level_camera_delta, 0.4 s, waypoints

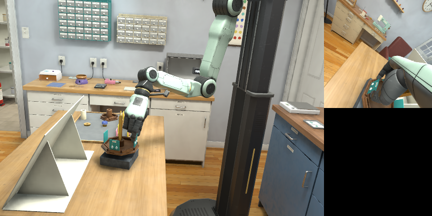R -79 470 1053, -11 99 2, -22 -1 -98, 23, tips 19 27 149, 19 86 151, 8 52 87, -13 49 79. Base. Camera 601, 2 31 95, 100 -6 0

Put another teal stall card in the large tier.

R500502500500500500499t500499500i500499500m500500500r500500499 B500500500
